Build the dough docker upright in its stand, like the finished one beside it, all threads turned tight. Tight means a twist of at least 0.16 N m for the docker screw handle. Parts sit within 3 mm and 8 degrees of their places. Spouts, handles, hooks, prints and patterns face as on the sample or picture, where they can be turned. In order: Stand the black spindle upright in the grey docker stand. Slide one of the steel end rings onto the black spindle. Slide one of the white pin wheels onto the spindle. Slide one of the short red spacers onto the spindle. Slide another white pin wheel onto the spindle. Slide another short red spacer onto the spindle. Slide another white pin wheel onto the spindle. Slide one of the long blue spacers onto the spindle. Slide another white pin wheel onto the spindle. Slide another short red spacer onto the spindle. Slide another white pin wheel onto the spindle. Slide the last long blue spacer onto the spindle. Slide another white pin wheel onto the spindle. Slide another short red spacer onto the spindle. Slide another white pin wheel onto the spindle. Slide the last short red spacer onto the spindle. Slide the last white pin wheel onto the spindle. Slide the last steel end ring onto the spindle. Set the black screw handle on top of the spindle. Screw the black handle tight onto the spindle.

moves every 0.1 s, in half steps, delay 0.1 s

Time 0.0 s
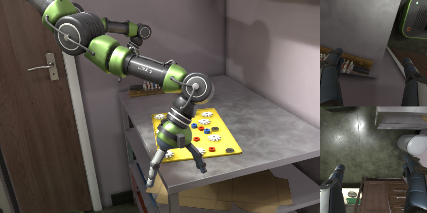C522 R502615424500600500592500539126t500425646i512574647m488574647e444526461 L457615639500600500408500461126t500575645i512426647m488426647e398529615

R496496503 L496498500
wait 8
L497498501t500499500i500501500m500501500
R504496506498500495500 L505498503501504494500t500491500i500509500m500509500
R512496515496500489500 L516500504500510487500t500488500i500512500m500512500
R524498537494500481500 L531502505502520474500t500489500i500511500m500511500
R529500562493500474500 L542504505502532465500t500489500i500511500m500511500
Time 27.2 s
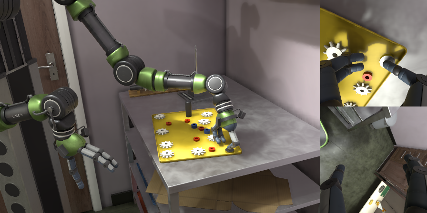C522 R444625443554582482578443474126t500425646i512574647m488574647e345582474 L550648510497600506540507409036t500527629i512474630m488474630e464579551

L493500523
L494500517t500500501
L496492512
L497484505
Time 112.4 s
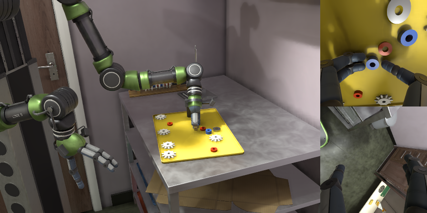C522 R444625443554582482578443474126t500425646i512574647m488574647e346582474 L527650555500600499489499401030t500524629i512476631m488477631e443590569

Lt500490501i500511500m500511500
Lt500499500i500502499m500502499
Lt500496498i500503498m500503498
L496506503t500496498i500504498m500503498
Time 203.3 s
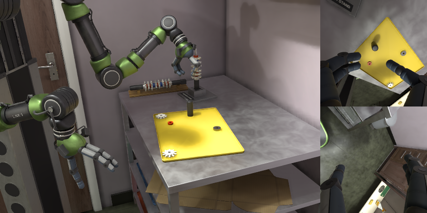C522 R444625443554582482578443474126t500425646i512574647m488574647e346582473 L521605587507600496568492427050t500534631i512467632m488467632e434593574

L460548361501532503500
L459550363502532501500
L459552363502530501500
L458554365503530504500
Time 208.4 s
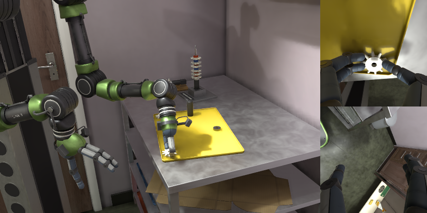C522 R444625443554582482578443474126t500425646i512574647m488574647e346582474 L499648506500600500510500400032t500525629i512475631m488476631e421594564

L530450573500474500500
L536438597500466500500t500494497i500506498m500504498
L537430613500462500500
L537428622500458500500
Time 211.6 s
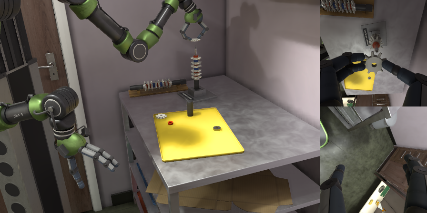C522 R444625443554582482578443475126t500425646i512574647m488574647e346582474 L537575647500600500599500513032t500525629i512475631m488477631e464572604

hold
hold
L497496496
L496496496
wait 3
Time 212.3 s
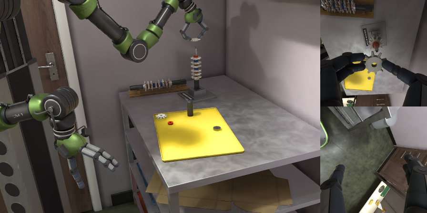C522 R444625443554582482578443475126t500425646i512574647m488574647e346582474 L537575646500600500599500513032t500525629i512475631m488477631e464572604

hold
L502506514
L504514529
L504522529500502500500
L500526518
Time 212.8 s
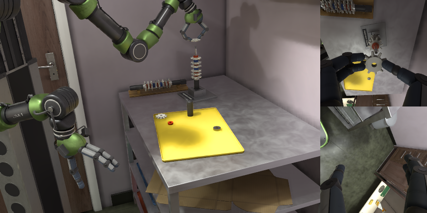C522 R444625443554582482578443475126t500425646i512574647m488574647e346582474 L537576648500600500599500513032t500525629i512475631m488477631e464572605

L499526506
L498524499
L497524496
L496528498
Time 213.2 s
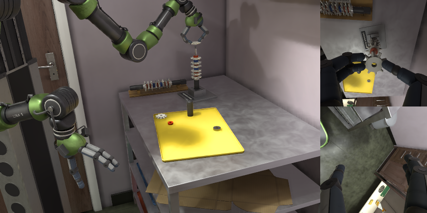C522 R444625443554582482578443475126t500425646i512574647m488574647e346582474 L538580651500600500599500513032t500525629i512475631m488477631e463572605

L496540498
L498550499
L496552498
L497548496
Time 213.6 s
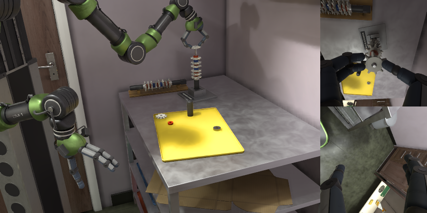C522 R444625443554582482578443475126t500425646i512574647m488574647e346582474 L538587651500600500599500512032t500525629i512475631m488477631e461575603

L497536496
L496526498t500496499i500506498m500503499
L498516499t500499500i500502500m500501500
Lt500501500i500499500m500499500
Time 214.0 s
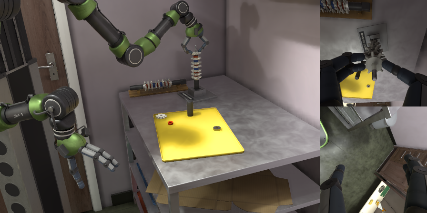C522 R444625443554582482578443475126t500425646i512574647m488574647e346582474 L538593650500600500599500512032t500525629i512475631m488477631e459576601

Lt500502500i500498500m500497500
Lt500504500i500496500m500496500
Lt500505500i500495500m500495500
Lt500506501i500494501m500493500
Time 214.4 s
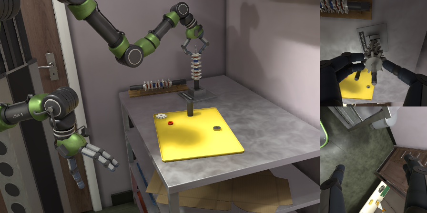C522 R444625443554582482578443475126t500425646i512574647m488574647e346582474 L538594650500600500599500512037t500527629i512473631m488474631e459577601

Lt500505500i500496500
hold
L498490499
L497478501
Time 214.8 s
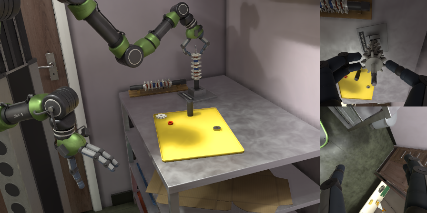C522 R444625443554582482578443475126t500425646i512574647m488574647e346582474 L538595650500600500599500512047t500533629i512468631m488468631e459577601

L497468514t500495501i500505500m500505500
L492464538
L489466557t500495500i500505500
L489470566t500495500i500505500m500505500
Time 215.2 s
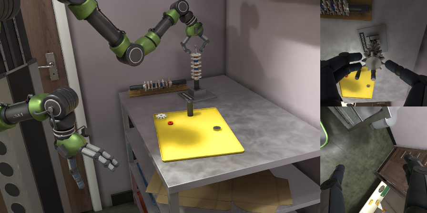C522 R444625443554582482578443475126t500425646i512574647m488574647e346582474 L538590654500600500599500512040t500529630i512472631m488471631e461574605

L490478551500502500500t500499499i500501499m500501499
L495486524t500496499i500502499m500503499
L496496485500508500500t500497500i500503500m500503500
L500506446501516498500t500498499i500502500m500502500
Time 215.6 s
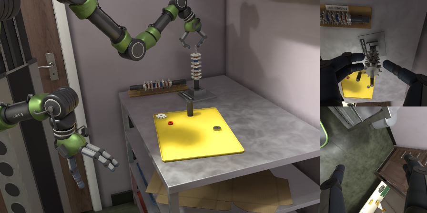C522 R444625443554582482578443475126t500425646i512574647m488574647e346582474 L537587662500600500599500512035t500527629i512474630m488474630e462571609

L497520413499524497500t500496498i500503499m500503499
L489534389498530495500t500499500i500501500m500501500
L478544375498534495500t500500501
L469552370498538495500i500500501
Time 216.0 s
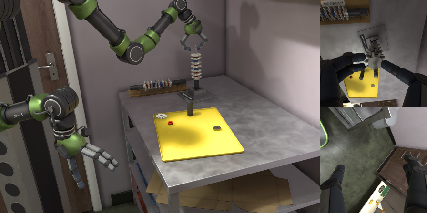C522 R444625443554582482578443474126t500425646i512574647m488574647e346582474 L537590651501600499600499501029t500523628i512477630m488477630e459576603

L461558368496538494500
L455562372496538496500
L452566373496540496500
L448566376497540496500
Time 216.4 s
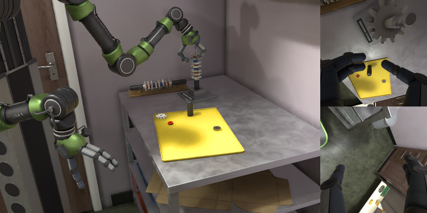C522 R444625443554582482578443475126t500425646i512574647m488574647e346582473 L531601627504600498597495478030t500524629i512477631m488477630e446587588

L447568379497540496500
L444570380496538494500
L442572384496538494500
L442574384496538494500
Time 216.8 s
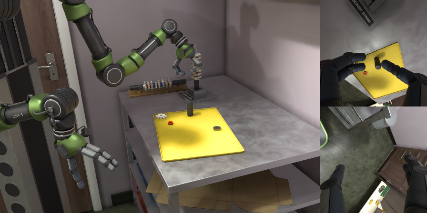C522 R444625443554582482578443475126t500425646i512574647m488574647e346582473 L523612608506600495590492457030t500524629i512477631m488477630e433592577

L440576387496538496500
L439578389496538496500
L439580391496540496500
L438582393498540495500
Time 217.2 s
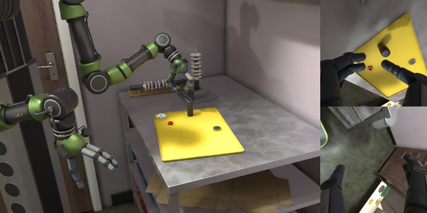C522 R444625443554582482578443474126t500425646i512574647m488574647e346582473 L515623592508599493580490441030t500524629i512477631m488477630e422594571

L439582400498538495500
L441580408497534496500
L450570426497528496500
L464552446497522496500
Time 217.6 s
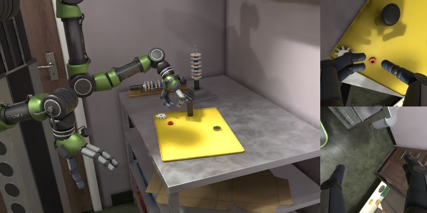C522 R444625443554582482578443474126t500425646i512574647m488574647e346582473 L504638573508599490564487424030t500524629i512477631m488477630e406594565

L476534468
L488518485498508499500
hold
hold
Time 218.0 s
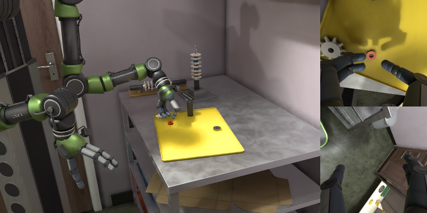C522 R444625443554582482578443474126t500425646i512574647m488574647e346582474 L500643568509599488558485420030t500524629i512477631m488477630e403594564

hold
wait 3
L502500501
hold
hold
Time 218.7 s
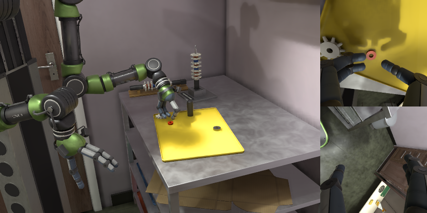C522 R444625443554582482578443474126t500425646i512574647m488574647e346582474 L501643568509599488557485419030t500524629i512477631m488477630e403594564

hold
hold
L497510501
L497520501
L497528501
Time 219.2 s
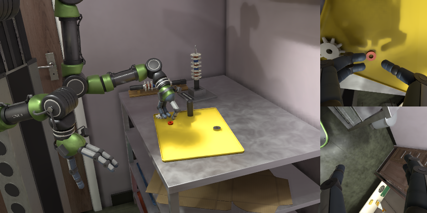C522 R444625443554582482578443474126t500425646i512574647m488574647e346582474 L501645568509599488557485419030t500524629i512477631m488477630e403594564

L497528501
L499526502
L499522502
L500516500
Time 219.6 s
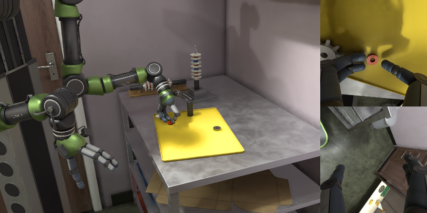C522 R444625443554582482578443474126t500425646i512574647m488574647e346582474 L501649568508599488557485419030t500524629i512477631m488477630e403594564

hold
L498504499
Lt500496500i500504501m500504501
Lt500489500i500511501m500511501
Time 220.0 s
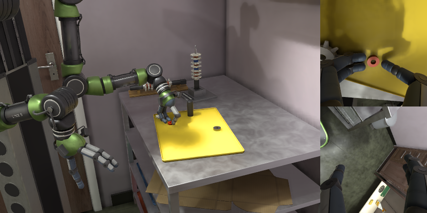C522 R444625443554582482578443474126t500425646i512574647m488574647e346582474 L501650568509599488557485419029t500524629i512477630m488477630e404594564

Lt500498499i500501500m500501500
Lt500494498i500504499m500503499
Lt500494496i500503498m500503498
Lt500494498
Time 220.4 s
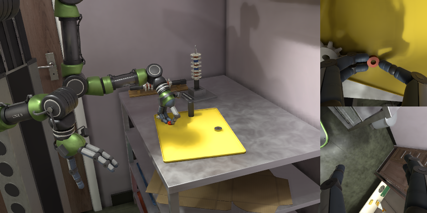C522 R444625443554582482578443474126t500425646i512574647m488574647e346582474 L501650568509599488557485419016t500517628i512483630m488483629e403594564

Lt500498500i500503500m500502500
Li500502500
Lt500499500i500503499m500501500
Lt500498500i500504499m500502500
hold
Lt500497499
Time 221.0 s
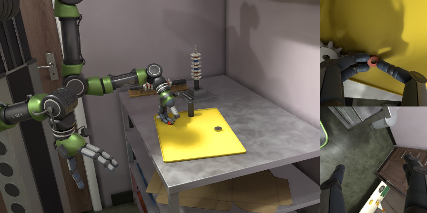C522 R444625443554582482578443474126t500425646i512574647m488574647e346582474 L501650568509599488557485419013t500514627i512484630m488485630e403594564

Lt500496499i500505498m500503499
L500502500t500495498
L500498500i500506498m500504499
L500492500
L500484500t500494497i500507497m500505498
L502468505500496500500
L504452513500494500500
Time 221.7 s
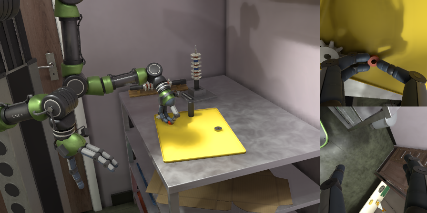C522 R444625443554582482578443474126t500425646i512574647m488574647e346582474 L501649568509599488557485419012t500515628i512484631m488486630e403594564

L511430528500488500500
L520408544500484500500
L528394561500480500500
L534388575500476500500
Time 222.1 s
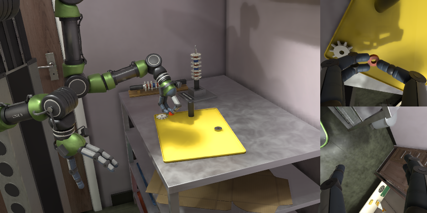C522 R444625443554582482578443474126t500425646i512574647m488574647e346582474 L503635574510599489564485424012t500514628i512484631m488486630e407594564

L538388584500476500500
L541390592500474500500
L544392596500474500500
L544394600502474501500
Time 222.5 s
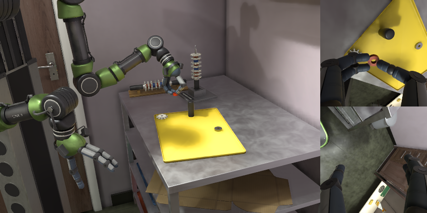C522 R444625443554582482578443474126t500425646i512574647m488574647e346582474 L510617589511599490574485434012t500514628i512484631m488486630e419595569

L545398601502476501500
L546402604502476501500
L547406607500476500500
L547406607500476500500
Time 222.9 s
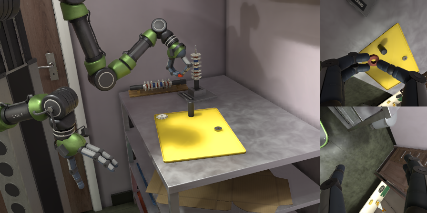C522 R444625443554582482578443475126t500425646i512574647m488574647e346582474 L517603603512599491581485443012t500514628i512484631m488486630e430593577

L548408609500474500500
L550412610500474500500
L551416613500474500500
L550420615500476500500
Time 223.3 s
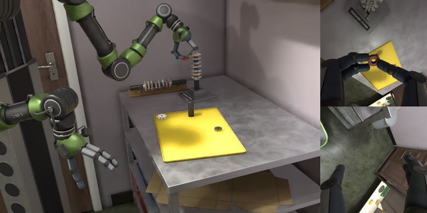C522 R444625443554582482578443475126t500425646i512574647m488574647e346582474 L526587623513599493589485457012t500514628i512484631m488486630e448585592

L550426615503476499500
L548436609503478499500
L542450595503480499500
L531466572501486498500
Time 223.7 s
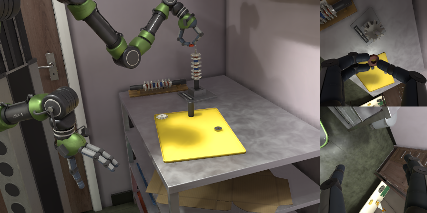C522 R444625443554582482578443475126t500425646i512574647m488574647e346582474 L534578639513599495593485467012t500514628i512484631m488486630e456578602

L518478545501490498500
L507488521
hold
hold
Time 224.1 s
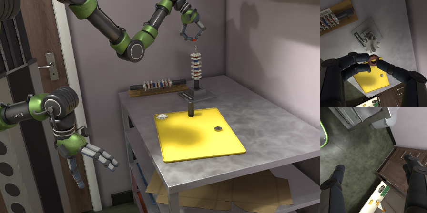C522 R444625443554582482578443475126t500425646i512574647m488574647e346582474 L537575647514599495595485472012t500514628i512484631m488486630e460573608

L498498499
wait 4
L496496496
hold
hold
hold
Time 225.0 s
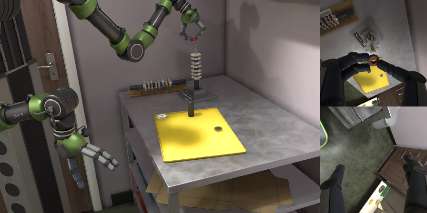C522 R444625443554582482578443475126t500425646i512574647m488574647e346582474 L537575647514599496595485472012t500514628i512484631m488486630e460573608

L502506505
L508514511
L508522511
L504524506
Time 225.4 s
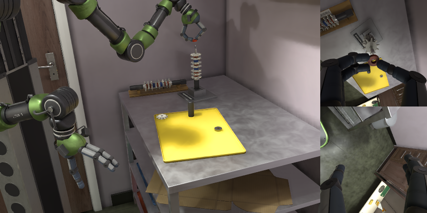C522 R444625443554582482578443475126t500425646i512574647m488574647e346582474 L538577648514599496595485472012t500514628i512484631m488486630e460572608

L499524502
L498520499
L496520498
L496522498
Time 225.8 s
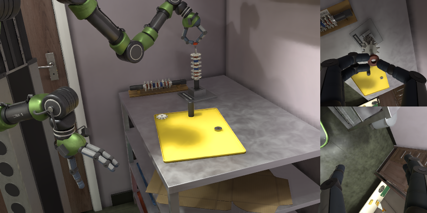C522 R444625443554582482578443475126t500425646i512574647m488574647e346582474 L538581649514599496595485472012t500514628i512484631m488486630e459574607

L498532499
L498540499
L498544499
L496538498
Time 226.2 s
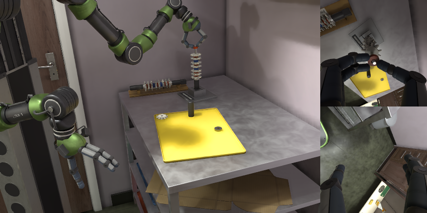C522 R444625443554582482578443475126t500425646i512574647m488574647e346582474 L538587649514599495595485472012t500514628i512484631m488486630e457575606

L496530498
L496522498t500495498i500505498m500504498
L496514498t500498499i500502499m500501499
Lt500501500i500499500m500499500
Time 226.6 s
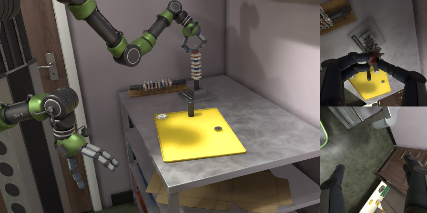C522 R444625443554582482578443475126t500425646i512574647m488574647e346582474 L538591649514599496595485472012t500515628i512484631m488486630e456577605

Lt500502500i500497500m500497500
L496498498t500504500i500496500m500496500
Lt500505500i500495500m500495500
Lt500507500i500495500m500493500
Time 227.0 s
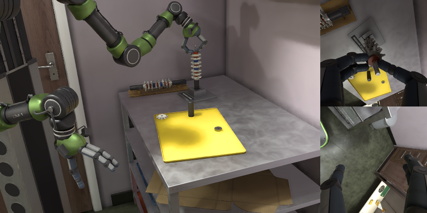C522 R444625443554582482578443475126t500425646i512574647m488574647e346582474 L538592649514599496595485472019t500518628i512481631m488483630e456577604

Lt500505501
Lt500504501m500496501
L498490499
L497480501
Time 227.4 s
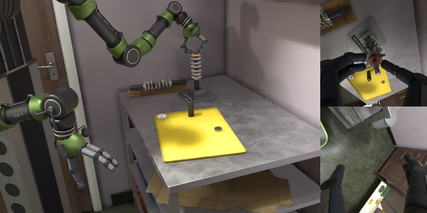C522 R444625443554582482578443475126t500425646i512574647m488574647e346582474 L538592649514599496595485472028t500523629i512478631m488478630e456577604

L502468514t500509501i500492500m500492500
L508464538t500510501i500491500m500491500
L514466556
L515470564t500504500
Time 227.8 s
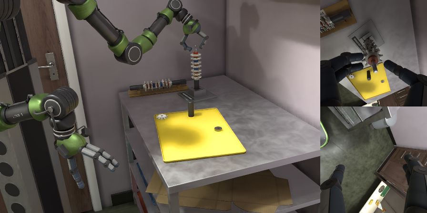C522 R444625443554582482578443475126t500425646i512574647m488574647e346582474 L539587652514599496595485472043t500531630i512471631m488471631e457575606

L511476548i500498500
L503482521502502501500
L490488484504508502500
L475496447503514504500
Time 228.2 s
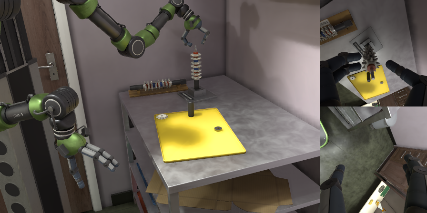C522 R444625443554582482578443475126t500425646i512574647m488574647e346582474 L541584659514599496595485472048t500533630i512468631m488468631e461569612

L456510418504520504500
L439526400504524506500
L425542391505528507500
L419554390505530507500
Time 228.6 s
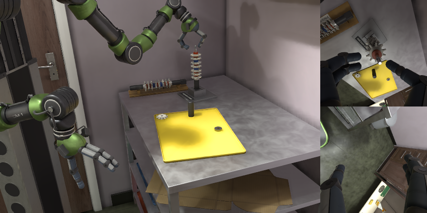C522 R444625443554582482578443474126t500425646i512574647m488574647e346582474 L533587645511599497591489460048t500533630i512468631m488468631e455577604

L415562392505530507500
L414568394505530507500
L414572399504530509500
L414576400504532509500
